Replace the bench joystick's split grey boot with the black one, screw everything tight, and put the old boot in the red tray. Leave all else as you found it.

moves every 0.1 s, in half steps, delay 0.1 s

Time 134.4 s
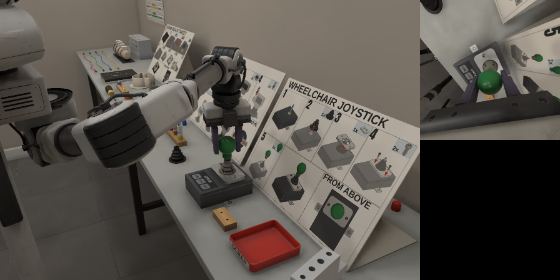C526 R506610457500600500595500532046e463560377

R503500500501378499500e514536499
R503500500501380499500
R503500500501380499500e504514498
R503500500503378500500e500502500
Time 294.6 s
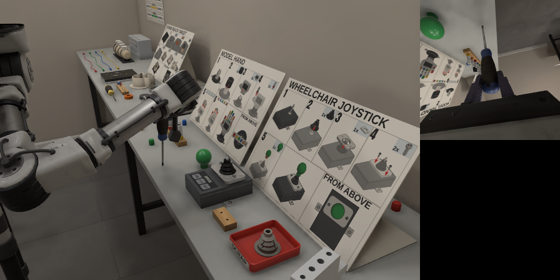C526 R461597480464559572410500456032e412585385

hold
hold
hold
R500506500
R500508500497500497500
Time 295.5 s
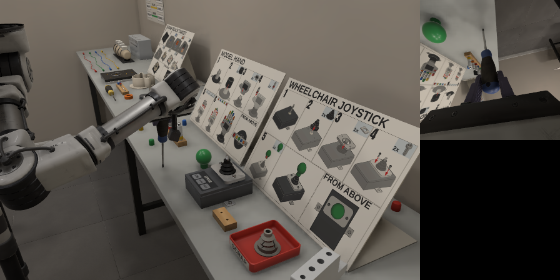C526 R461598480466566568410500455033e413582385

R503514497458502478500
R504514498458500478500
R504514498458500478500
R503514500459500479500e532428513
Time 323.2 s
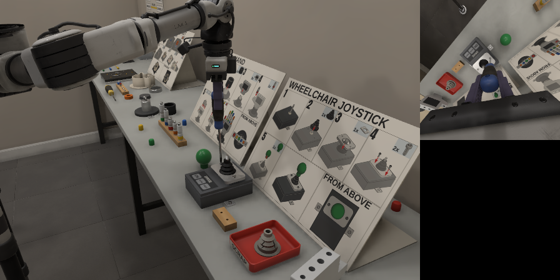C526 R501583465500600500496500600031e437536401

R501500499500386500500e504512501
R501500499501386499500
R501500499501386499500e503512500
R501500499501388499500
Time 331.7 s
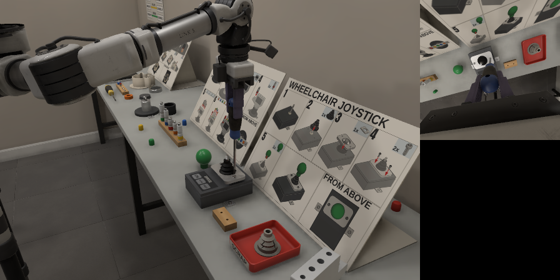C526 R510582448500600500536500407031e436541399

R500508500500506500500
R500506500500546500500
R501506499500588500500e500494500
R501506499500614500500
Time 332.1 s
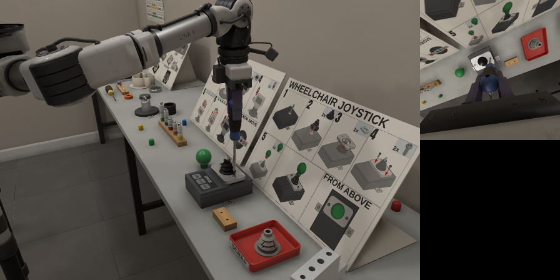C526 R510583448500600500518500402031e436542398

R501506499500620500500e496488499
R500506497500620500500
R500504497501620501500e496486499
R500504497500620500500
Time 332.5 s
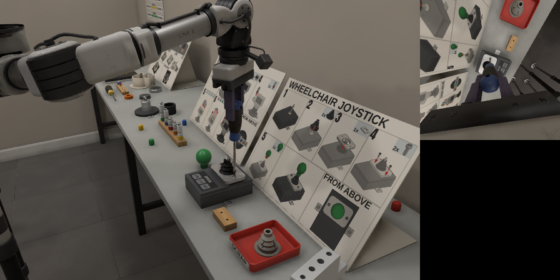C526 R510583447500600500441500420031e436540398

R499504499499620501500e497486500
R499504499499618501500e497488500
R499504499500618500500e496486499
R497504500500620500500e493482499
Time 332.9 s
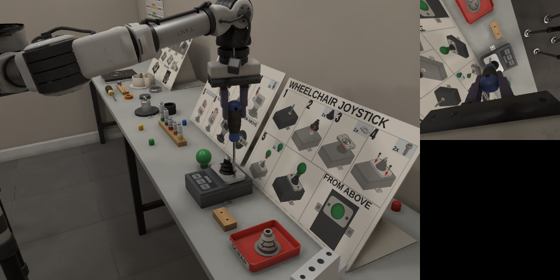C526 R510583447500600500401500488031e435537398

R499504501500620500500
R499504501499620501500e496484502
R499504501500620500500
R499504501500620500500e496482502
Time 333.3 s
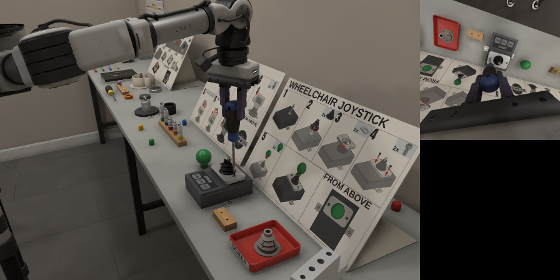C526 R510583447500600500424500565031e434534398

R499504501500620500500e494478503
R500504503500620500500
R500504503500618500500e496478504
R500504503500618500500
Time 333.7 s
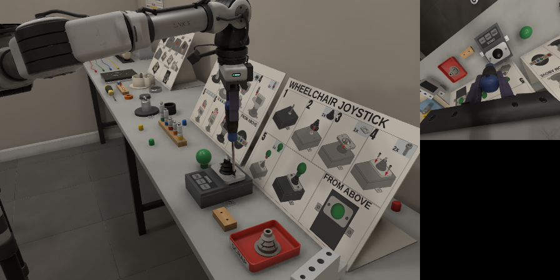C526 R509583448500600500497500600031e433530399

R500504503500618500500e496476507
R501504501500620500500
R503504503500620500500e501500501
R503504503500620500500
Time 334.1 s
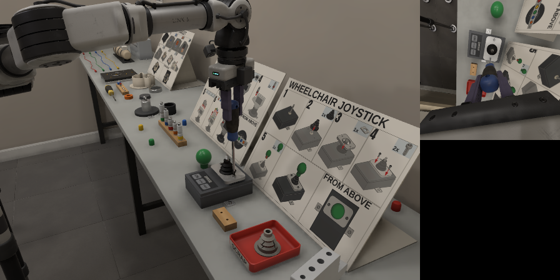C526 R509583448500600500571500570031e432526400

R503504503500618500500
R501504501500618500500e501506499
R501504501500618500500
R503504500500618500500
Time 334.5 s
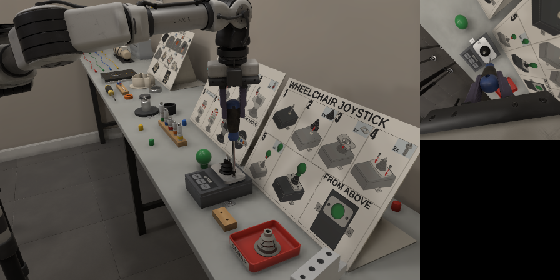C526 R510583448500600500600500496031e433526400

R503504500500612500500e497482506
R503504500500574500500
R501504501
R501504501500506500500
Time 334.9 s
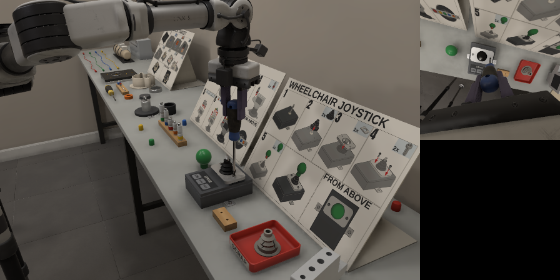C526 R510583448500600500578500438031e433524401

hold
hold
R501498501
R501492501500490500500
R500492500500454500500
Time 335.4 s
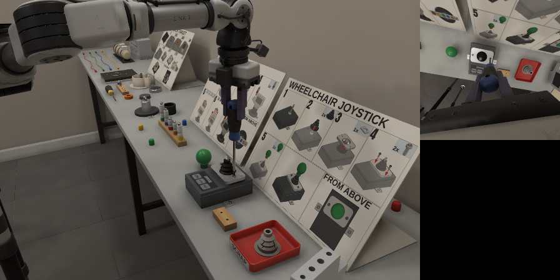C526 R510583448500600500577500437031e433524401

R499494501501416499500e501512496
R497498500501392499500
R497498500500388500500e503518494
R499500499500388500500
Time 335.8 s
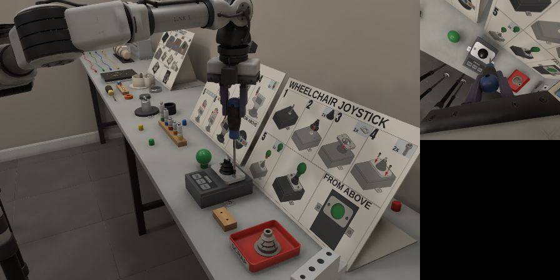C526 R510582448500600500598500480031e433526400

R499500499500386500500e503520494
R499500499501386499500
R499500499500386500500e501516496
R499500499500388500500
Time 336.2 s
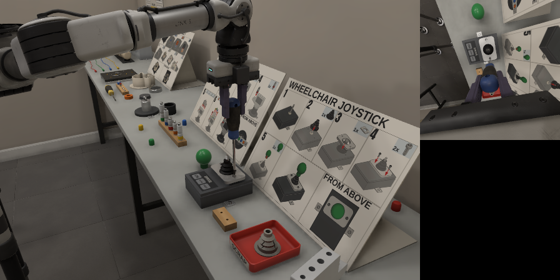C526 R510582448500600500583500555031e434531399

R499500499499388499500e503514497
R499500499501388499500
R500500497500386500500e501512499
R501500499500386500500
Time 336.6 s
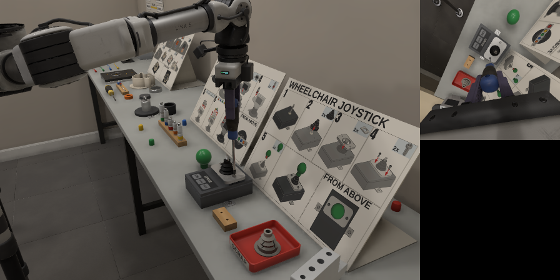C526 R509582448500600500520500598031e434534398

R501500499499386499500e503512500
R501500499501388499500
R501498499500388500500e503510500
R503500500500386500500
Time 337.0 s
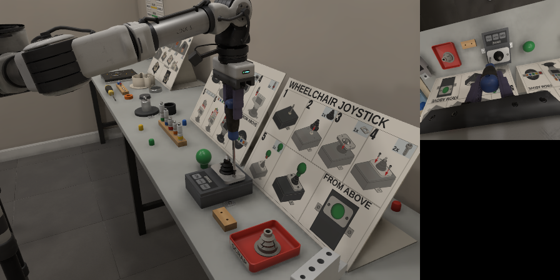C526 R510582447500600500445500584031e435537398

R503500500499386499500e506510503
R503500500501386499500e503510500
R503498500501388499500
R503500500500388500500e501508501
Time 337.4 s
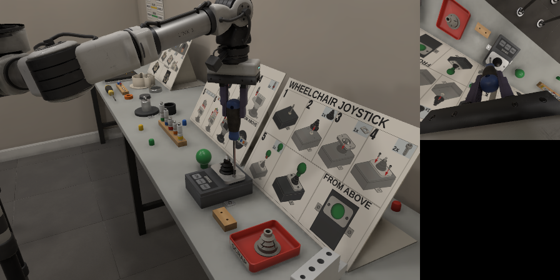C526 R510582447500600500402500520031e436540398

R501500501499388499500
R501500501499386499500e500504500
R501498501500394500500
R500500500500430500500
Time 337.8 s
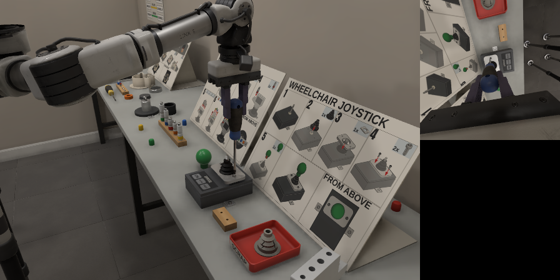C526 R511582448500600500416500445031e436542399

hold
R500500500500494500500
R500498500
hold
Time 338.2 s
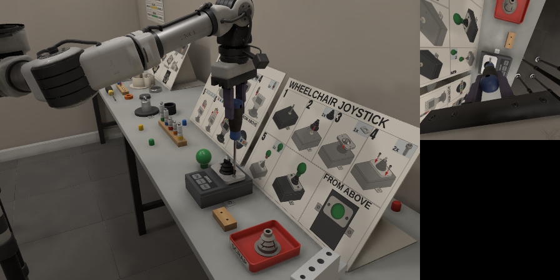C526 R511582448500600500437500422031e437543399

R500502500
R500510500
R500512500500524500500
R499508499500566500500e496496496
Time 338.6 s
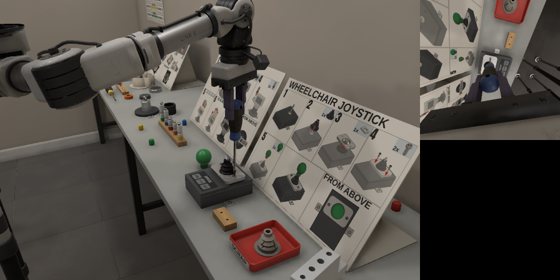C526 R511583448499600500437499423031e437543399

R499504499500600500500e491490495
R499504499500612500500
R500504500500614500500e499496499
R500504500500616500500e497494497
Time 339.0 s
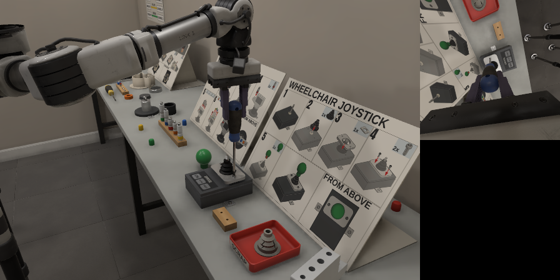C526 R510583447500600500403500478031e436542398

R499504501500616500500e494486497
R497504500501616499500
R499504501500614500500
R499504501500614500500e496488499
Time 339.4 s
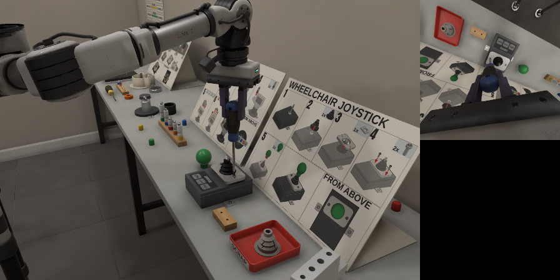C526 R510583447500600500416500555031e435540398

R500504503500614500500
R500504503500616500500e496488499
R500504503500616500500
R500504503500614500500e494482500
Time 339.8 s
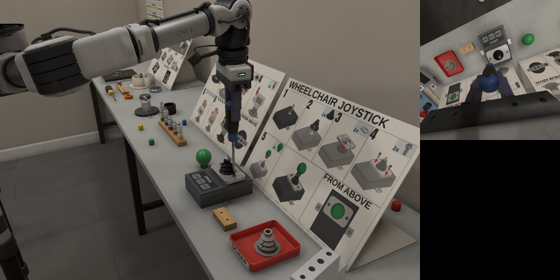C526 R510583448500600500480500598031e435537398

R500504503500614500500
R500504503500614500500
R502504504500614500500e496484502
R503504503500614500500
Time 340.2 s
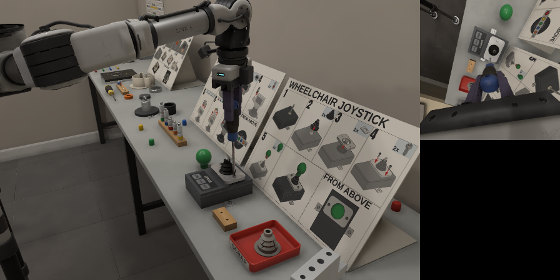C526 R509583448500600500555500583031e434535398

R503504503500616500500e499482504
R503504503500616500500
R503504503500614500500e496478504
R501504501500614500500
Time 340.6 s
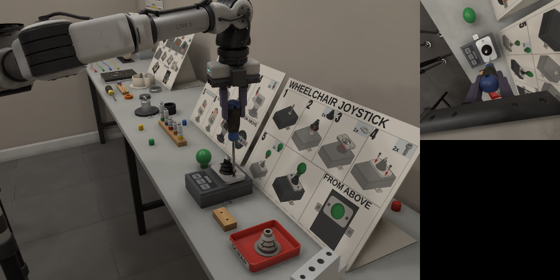C526 R510583448499600500598501519031e434531399

R501504501500614500500
R501504501500614500500e495476506
R503504500500590500500
R501504501500548500500
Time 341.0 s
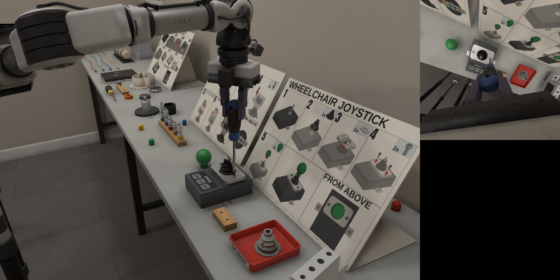C526 R510584448500600500583500444031e433527400

R501504501
R501504501500502500500
hold
hold
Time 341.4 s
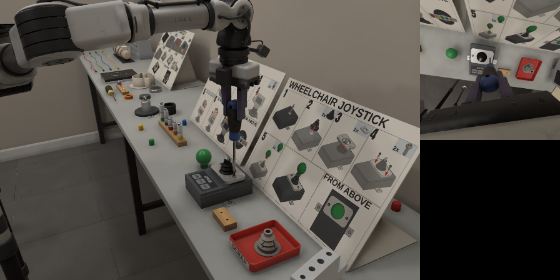C526 R510584448500600500575500434031e433525401

R500498500
R500492500500492500500
R500490500501456499500
R499494501501414499500e503516494
R497500500500390500500
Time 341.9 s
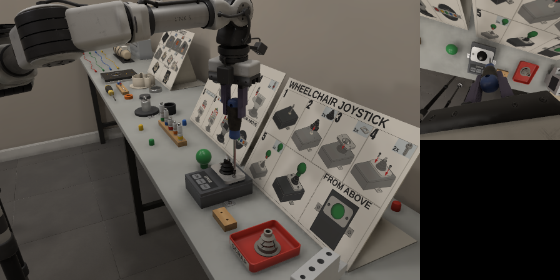C526 R510582448500600500586500449031e433525401

R497500500500388500500e504518496
R497500500500388500500
R499498499500388500500e501516496
R499500499500386500500
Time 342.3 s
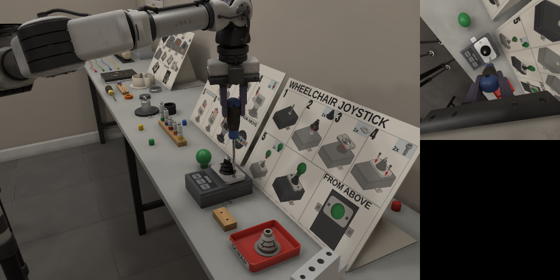C526 R510582448500600500597500524031e434530399

R499500499500386500500e501516496
R499500499501386499500
R499498499501388499500e501514496
R500500497500388500500
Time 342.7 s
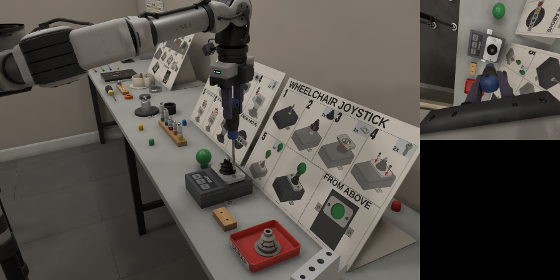C526 R509582448500600500551500586031e434534398

R501500499499388499500e503512500
R501500499500386500500
R501500499500386500500e501512499
R501500499500386500500
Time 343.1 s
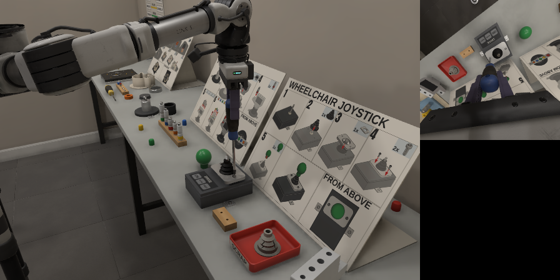C526 R510582448500600500476500597031e435537398

R501500499500388497500e501510499
R501500499501388499500
R501498499500386500500e504510501
R503498500500386500500e503504503
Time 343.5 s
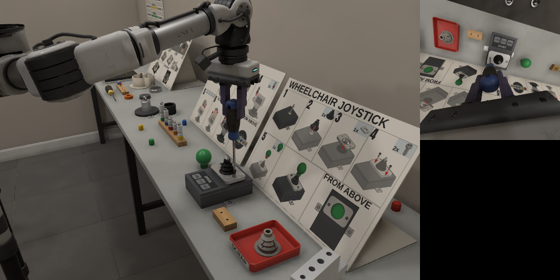C526 R510582447500600500415500552031e435540398

R503500500499386499500
R503502500500388500500e500510500
R501500501500388500500
R501498501501388499500e504508501
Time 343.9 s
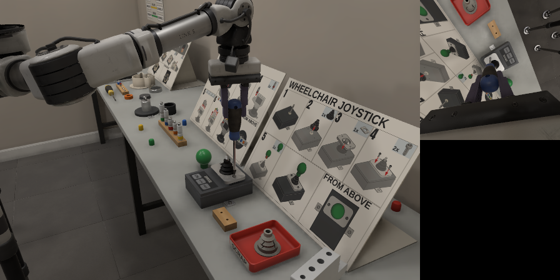C526 R510582447500600500403500476031e436541398

R501500501501394499500
R501506501500430500500
R500512500500478500500
R500510500500538500500e499498499
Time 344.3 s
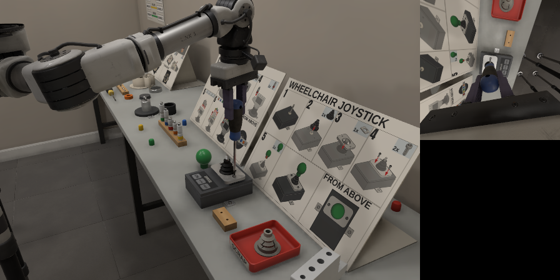C526 R511583448500600500433500426031e437544399

R499506499500584500500e496494496
R499504499500608500500e491490495
R499504499500614500500
R500504500500614500500e494490497
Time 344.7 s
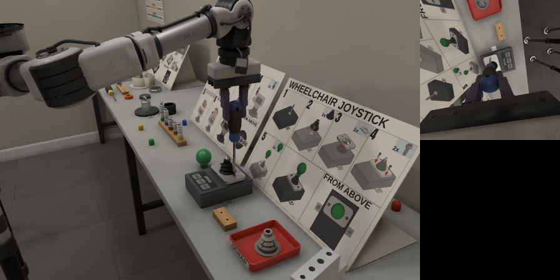C526 R510584447500600500404500472031e436543398

R499504501500614500500
R499504501500616500500
R499504501501616499500e496494496
R499504501501616499500
